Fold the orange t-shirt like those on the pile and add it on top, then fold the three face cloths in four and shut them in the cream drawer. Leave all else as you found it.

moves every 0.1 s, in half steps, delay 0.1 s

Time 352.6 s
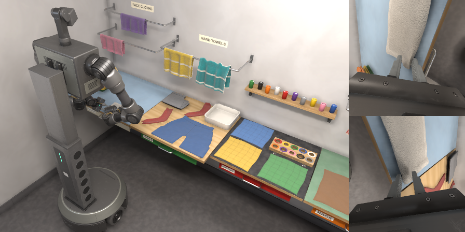C536 R416824680537572558542431559026e443762609 L371824712543572554458569441026e278767681

R503444507485500511500e490504490 L497444512485500511500
R502448509485500511500e458518468 L497448512485500511500
R503466503490500508500e457520466 L498466508490500508500
Re471510481
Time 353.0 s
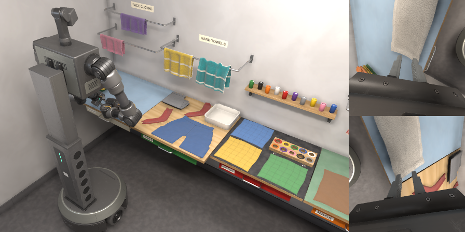C536 R416814681531581550547441565026e439764604 L370814714538580546453560435026e278767684

R502498498 L498498500
hold
hold
hold
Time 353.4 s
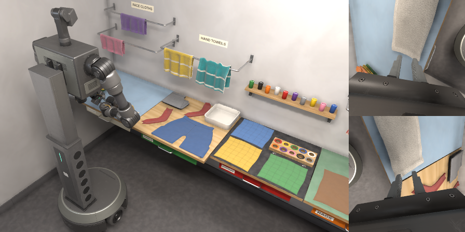C536 R416813680531581550547441566026e436765601 L370813714537581545453559434026e279767685

L469506473506500493504
L436510447509502486500
L416512430512504484500
L420516437514506483500
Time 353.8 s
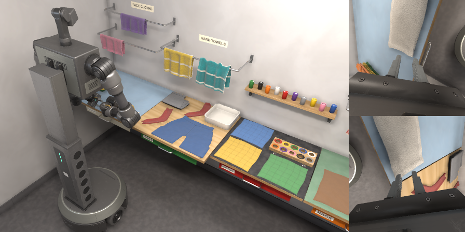C536 R416813681531581550547441566026e436765601 L362815707542577548455564437030e272766681

L442542456517506481500
L466570480519506482500
L479584491519506480500
L483586494517506479500
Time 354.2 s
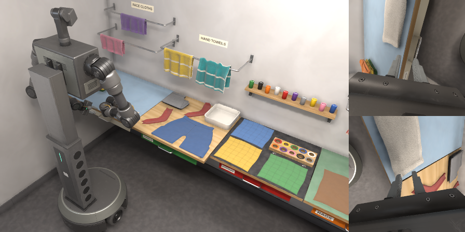C536 R416813680531581550547441566026e436765601 L352824699553564555462576448030e258762677

L494578507514506483500
L507570522513504487500
L518568531513504489500
L518564531510504490500
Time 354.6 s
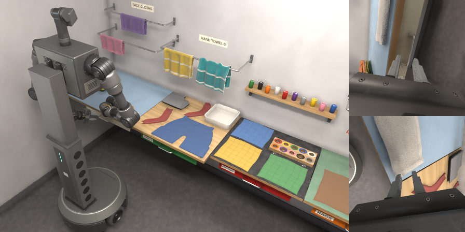C536 R416813680531581550547441566026e436765601 L351840701562551560470586458030e263764674

L510542519506504493500
hold
L498502500
hold
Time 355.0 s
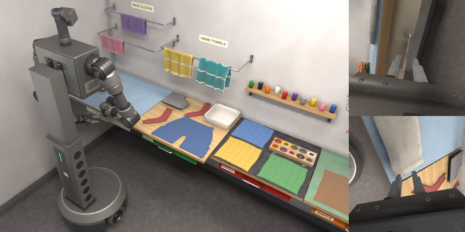C536 R416813681531581550547441566026e436765601 L353847705565546560473588462030e271767672

hold
hold
hold
L502500502
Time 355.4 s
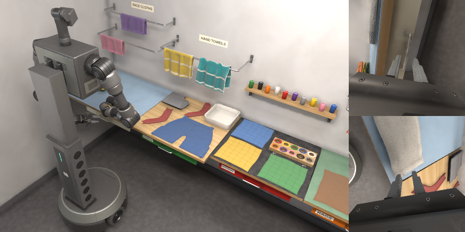C536 R416813681531581550547441566026e436765601 L353847705565546560473588462030e271767672

hold
hold
hold
L514510511
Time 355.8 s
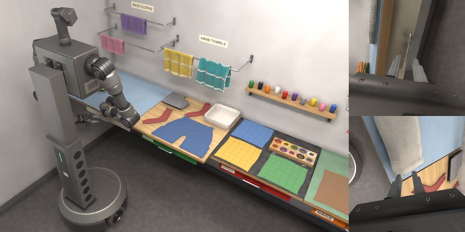C536 R416813680531581550547441566026e436765601 L353847705565546560473588462030e271767673

L528518523
L536522531
L534522530
L534522530
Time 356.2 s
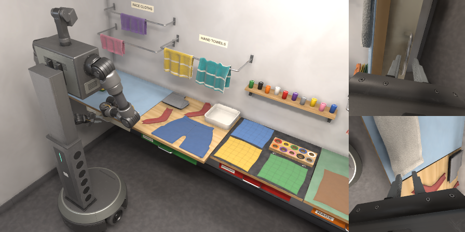C536 R416813680531581550547441566026e436765601 L358851710565546560473588462030e277768673

L530520529
L520512519
hold
hold
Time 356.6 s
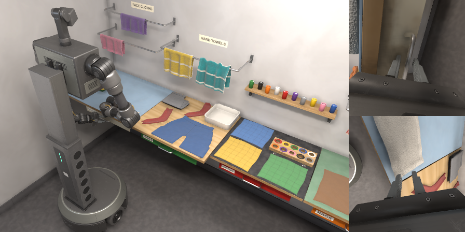C536 R416813681531581550547441566026e436765601 L364854715565546560473588462030e285769675

L500500498500500500470
hold
L500500500
hold
